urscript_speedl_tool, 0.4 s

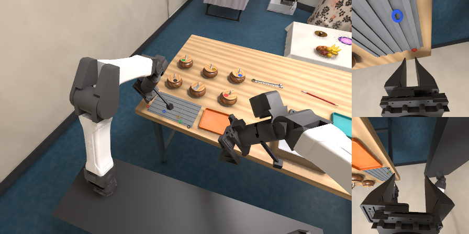R 168 514 212, -61 77 18, -49 -19 -85, 75. L -131 607 511, -40 87 30, -59 0 -81, 23. Camera 1495, 0 83 56, 100 0 0

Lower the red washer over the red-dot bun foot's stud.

speedl(in_tool([0.000, 0.000, 0.000, 0.00, 0.00, 0.00]), a=5) # right
rq_move(0) # right
speedl(in_tool([0.008, 0.026, 0.031, -0.09, -0.03, -0.14]), a=5) # left
rq_move(178) # left
